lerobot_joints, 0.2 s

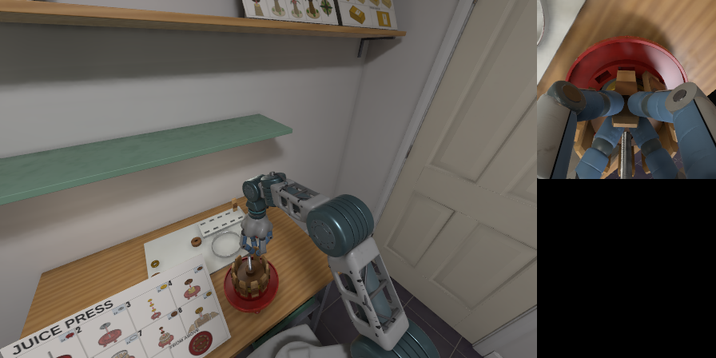R joints 117 -118 34 78 -16 71 -157, 419 -101 167, -7 9 -99, -99 13 8, 15, tips 0 -17 157, 15 0 157, 0 17 157, -16 0 157. Torso joints 589. Base. Camera 14 114 781, 69 -46 -55, -55 -83 0
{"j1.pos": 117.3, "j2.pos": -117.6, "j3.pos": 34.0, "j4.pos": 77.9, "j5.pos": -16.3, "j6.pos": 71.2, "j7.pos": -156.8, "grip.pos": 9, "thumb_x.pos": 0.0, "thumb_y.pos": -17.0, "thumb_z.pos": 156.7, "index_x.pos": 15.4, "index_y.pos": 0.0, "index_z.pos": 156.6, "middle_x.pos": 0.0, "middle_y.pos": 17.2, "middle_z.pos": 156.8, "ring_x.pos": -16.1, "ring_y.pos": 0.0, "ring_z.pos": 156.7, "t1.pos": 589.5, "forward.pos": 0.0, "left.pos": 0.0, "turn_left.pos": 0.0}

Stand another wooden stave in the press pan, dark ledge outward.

{"j1.pos": 117.1, "j2.pos": -117.4, "j3.pos": 34.3, "j4.pos": 77.9, "j5.pos": -15.8, "j6.pos": 71.1, "j7.pos": -158.9, "grip.pos": 0, "thumb_x.pos": 0.0, "thumb_y.pos": -5.8, "thumb_z.pos": 151.4, "index_x.pos": -3.7, "index_y.pos": 2.0, "index_z.pos": 145.6, "middle_x.pos": -1.0, "middle_y.pos": -3.7, "middle_z.pos": 144.9, "ring_x.pos": 3.9, "ring_y.pos": 2.0, "ring_z.pos": 145.7, "t1.pos": 589.5, "forward.pos": 0.0, "left.pos": 0.0, "turn_left.pos": 0.0}
